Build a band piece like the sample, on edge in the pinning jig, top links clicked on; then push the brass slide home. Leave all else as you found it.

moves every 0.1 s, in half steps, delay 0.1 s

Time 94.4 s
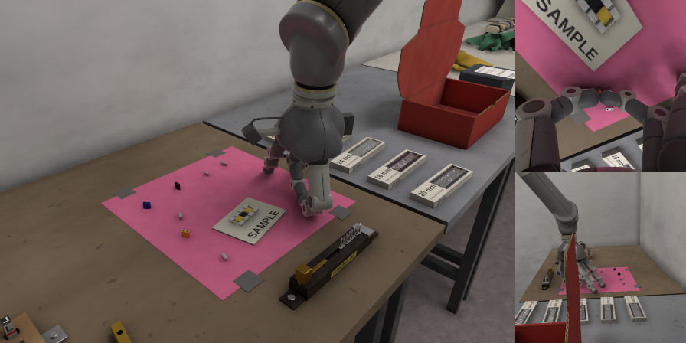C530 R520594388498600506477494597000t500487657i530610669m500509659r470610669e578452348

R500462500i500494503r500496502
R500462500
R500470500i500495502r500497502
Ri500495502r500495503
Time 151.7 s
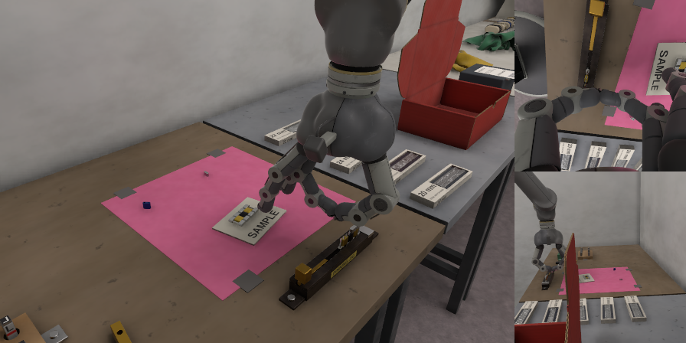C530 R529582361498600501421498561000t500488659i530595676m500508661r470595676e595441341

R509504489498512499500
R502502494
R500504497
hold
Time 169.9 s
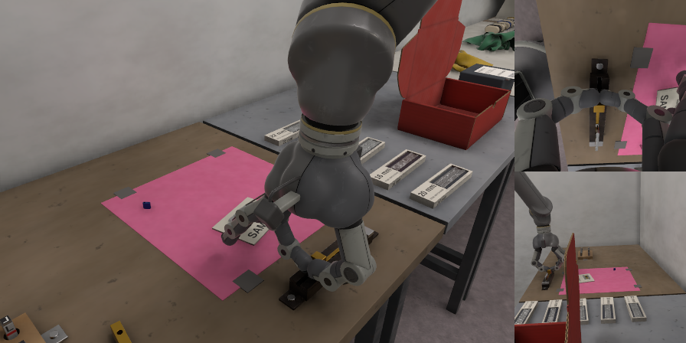C530 R517590343496600504428494569000t500488658i530610668m500508660r470615665e585446333

Rt500514492i500494503m500479486r500500499
Rt500513492i500494504r500497502
R497498500t500504496i500501499m500491492r500501500
R495498496t500489501i500512492m500511499r500507495
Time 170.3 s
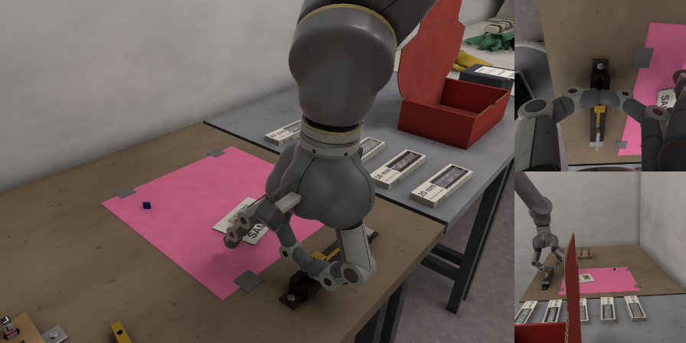C530 R517590343496600504428494569000t500489657i530607670m500506659r470614666e585446333

R494494495t500478501i500515489m500524501r500510491
R495486493t500481501i500514489m500525502r500508493
R498470496t500484501i500508493m500518502
R500456500r500505496
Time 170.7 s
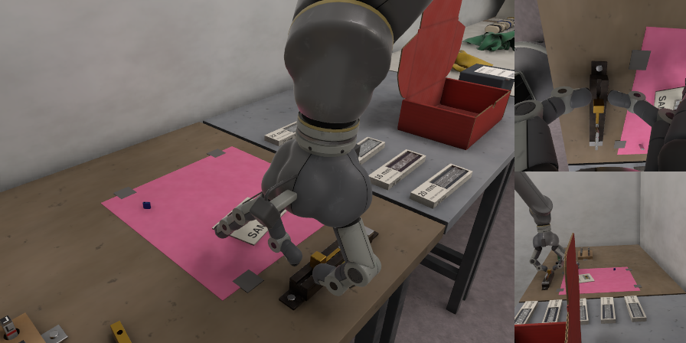C530 R516588342496600504428494570029t500473658i530621660m500525660r470620661e585446332

R503446505r500505496
R511444511498500499500r500503497
R523446523497500495500t500499500
R531454532497500495500
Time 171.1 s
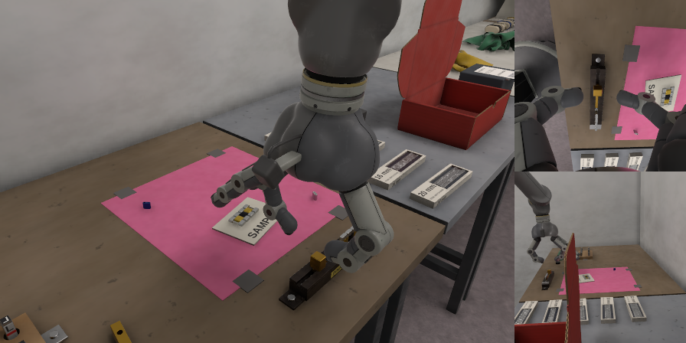C530 R517577343496600504428494569045t500465658i530625657m500533660r470624658e593441333

R532464533495500496500r500503497
R530476529497500495500
R521486522498500496500
R510492513
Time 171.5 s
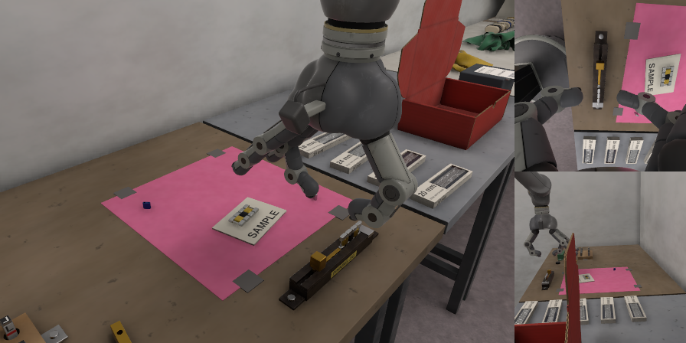C530 R524568350499600501428499569045t500464658i530625657m500533660r470622659e601438335

hold
R502500501
hold
hold
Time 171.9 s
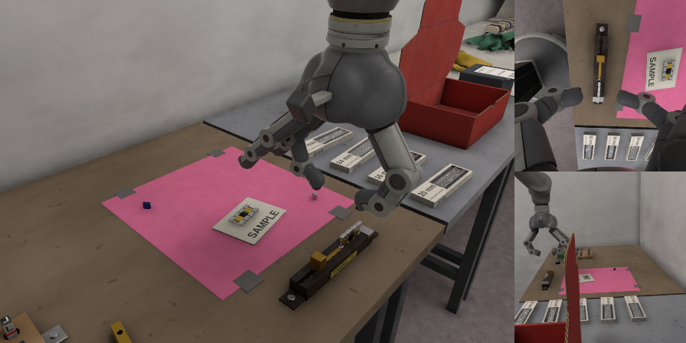C530 R526567352500600500428499569045t500464658i530625657m500533660r470622659e602437336

hold
hold
hold
hold
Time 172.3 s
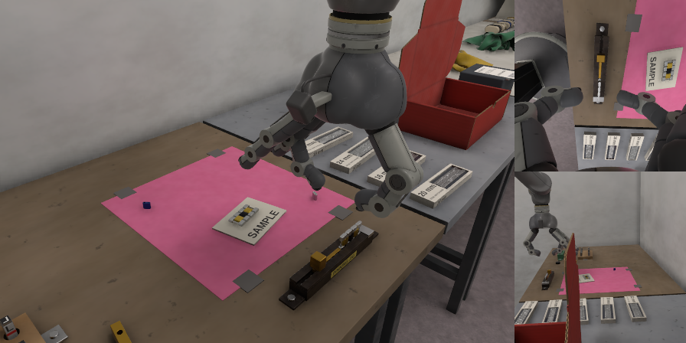C530 R526568352500600500428500570045t500464658i530625657m500533660r470622659e602437336

hold
hold
hold
hold
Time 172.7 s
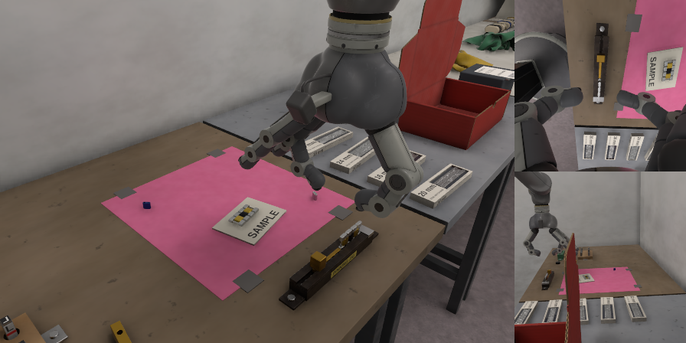C530 R526568352500600500428500570045t500464658i530625657m500533660r470622659e602437336

done
